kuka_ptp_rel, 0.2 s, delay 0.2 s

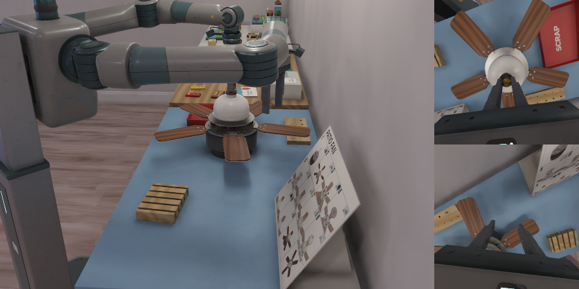R joints 96 59 -91 98 -86 94 121, 606 -402 258, 0 0 -100, -99 -15 0, 66. L joints 98 -9 -94 60 -81 89 -167, 643 -163 263, 0 0 -100, 83 56 0, 24. Torso joints 714. Base. Camera -435 -1312 771, 59 68 -43, 75 -66 -1

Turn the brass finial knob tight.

L: GRIP(50.4)
